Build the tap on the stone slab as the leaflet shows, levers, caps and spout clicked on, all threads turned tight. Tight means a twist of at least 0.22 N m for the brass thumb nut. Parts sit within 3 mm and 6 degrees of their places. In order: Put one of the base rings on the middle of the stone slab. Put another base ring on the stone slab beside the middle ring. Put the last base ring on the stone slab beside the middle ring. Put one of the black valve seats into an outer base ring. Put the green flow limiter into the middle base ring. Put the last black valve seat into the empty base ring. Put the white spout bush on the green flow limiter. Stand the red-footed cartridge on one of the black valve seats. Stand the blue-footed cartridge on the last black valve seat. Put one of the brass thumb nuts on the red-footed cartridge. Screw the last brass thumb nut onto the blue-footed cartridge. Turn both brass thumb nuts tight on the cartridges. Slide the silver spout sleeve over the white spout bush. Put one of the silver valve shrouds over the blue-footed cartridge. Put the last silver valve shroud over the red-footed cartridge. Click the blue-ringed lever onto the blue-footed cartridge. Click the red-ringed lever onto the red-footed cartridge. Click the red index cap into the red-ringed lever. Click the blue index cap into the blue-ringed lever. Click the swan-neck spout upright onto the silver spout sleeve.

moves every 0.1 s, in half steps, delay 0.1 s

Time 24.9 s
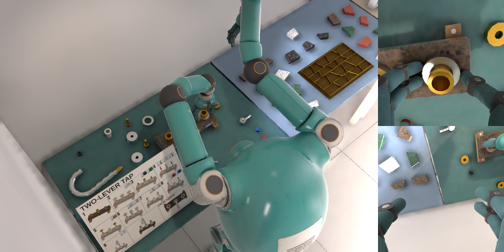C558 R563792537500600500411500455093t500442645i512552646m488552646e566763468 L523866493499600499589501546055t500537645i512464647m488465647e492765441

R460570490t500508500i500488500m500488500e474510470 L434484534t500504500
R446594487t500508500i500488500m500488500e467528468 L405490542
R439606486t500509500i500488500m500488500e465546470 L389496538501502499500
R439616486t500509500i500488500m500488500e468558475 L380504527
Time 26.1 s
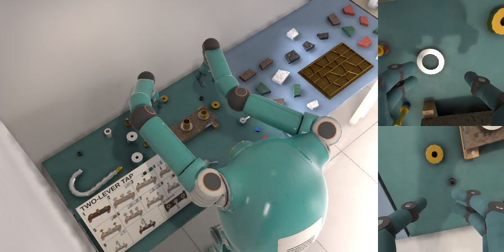C558 R528861528500600499411500455021t500479643i512517644m488517644e555795460 L459870495500600500589500545066t500542645i512459647m488459647e466780428

R479556496t500495502i500508502m500508502 L491512495500500500500
R490532499t500494502i500507502m500507502 L499504499
R497514500
hold
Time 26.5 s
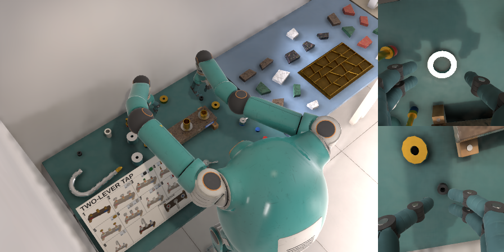C558 R523871527501600500410501456027t500477645i512521646m488521646e557800462 L457872494500600500589500545066t500542645i512459647m488459647e465781428

hold
L503518500t500496500i500504500m500504500
L506536500t500495500i500505500m500505500
L506544500t500495500i500505500m500505500
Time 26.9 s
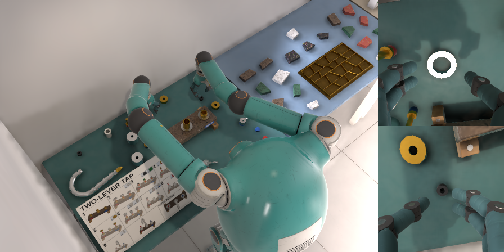C558 R523872527500600500410500455031t500475645i512523647m488523647e557800462 L458875494500600500589500545063t500540646i512461647m488460647e466783428

L503540500500500503500t500498500i500502500m500502500
R500500500 L501530501t500494499i500504499m500504499
L500520500500500500500t500498500i500502500m500502500
Lt500495499i500505499m500505499
